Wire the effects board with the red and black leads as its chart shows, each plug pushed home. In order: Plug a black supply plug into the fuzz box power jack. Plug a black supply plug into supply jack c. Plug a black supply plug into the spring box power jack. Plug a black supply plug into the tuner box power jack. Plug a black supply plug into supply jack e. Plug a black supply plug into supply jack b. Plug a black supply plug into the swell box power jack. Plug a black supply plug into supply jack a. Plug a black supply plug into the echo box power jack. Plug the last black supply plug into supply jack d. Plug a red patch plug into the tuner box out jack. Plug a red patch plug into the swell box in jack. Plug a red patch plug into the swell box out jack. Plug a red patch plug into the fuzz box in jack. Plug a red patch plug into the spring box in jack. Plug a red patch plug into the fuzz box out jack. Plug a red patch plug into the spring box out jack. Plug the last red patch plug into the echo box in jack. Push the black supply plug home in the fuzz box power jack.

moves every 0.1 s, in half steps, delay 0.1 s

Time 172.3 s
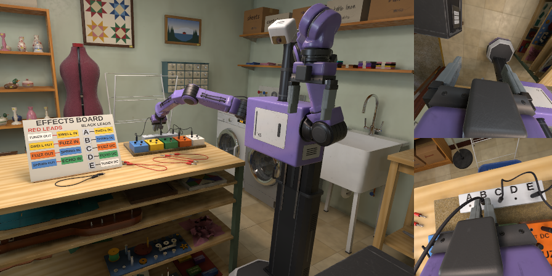C515 R416609708468574559588500548011e481538613 L563528422500600500450500587094e587485501

R500524500500506500500
R502520499500510500500
R500522500500504500500
R500524500500494500500
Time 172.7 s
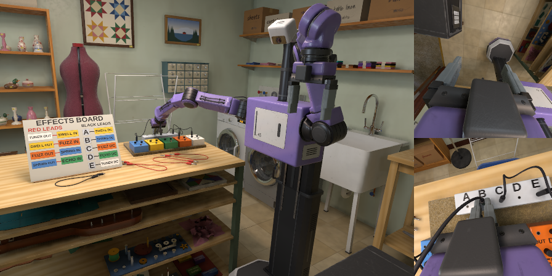C515 R416614708469574560589500545011e480542614 L563528422500600500450500587094e587485501

R501526502500484500500
R501526502497480499500
R499526504497492497500
R499522503495506498500
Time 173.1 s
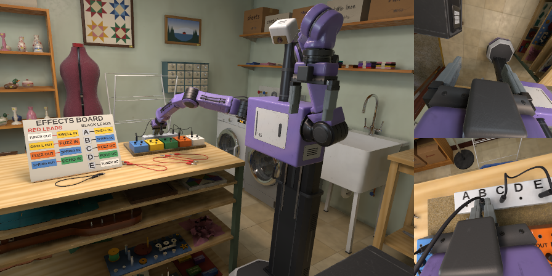C515 R416616708465572559586501551011e481541616 L563528421500600500450500587094e587485501

R501506502497512497500
R500496500
R500494500
hold
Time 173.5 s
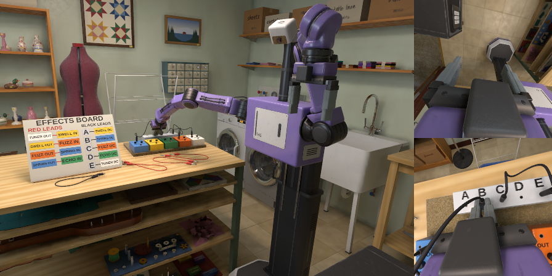C515 R416617708467574559588500548011e481543615 L563528422500600500450500587094e587485501

hold
hold
hold
hold
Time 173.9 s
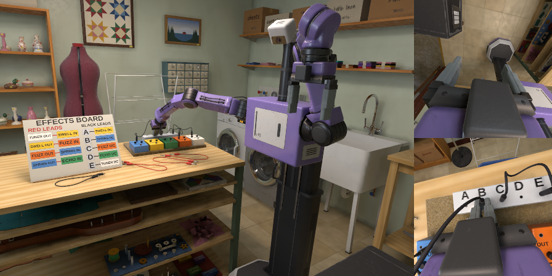C515 R416617708468575558588500548011e481542615 L562528422500600500450500587094e587485501

R500494500503500501510
R500494500503500501509
hold
R502500499500500500500
R503498497
